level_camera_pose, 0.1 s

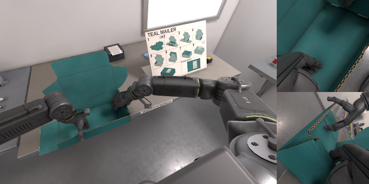R -83 533 370, -14 93 33, -94 -1 -35, 32, tips 13 19 104, 18 64 105, 4 63 104, -10 61 102, -23 63 92. L -232 531 230, 14 85 -50, 16 -52 -84, 81, tips 14 8 103, 18 -89 104, 4 -89 105, -10 -90 102, -23 -87 86. Base. Camera 570, 0 75 66, 100 0 0
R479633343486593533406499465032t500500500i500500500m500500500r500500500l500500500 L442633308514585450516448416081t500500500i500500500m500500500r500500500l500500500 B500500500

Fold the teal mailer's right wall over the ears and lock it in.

R479634344483590540406498465000t503528489i500483495m500493498 L442636307515583446515444419081t500498501m504481496l500499499
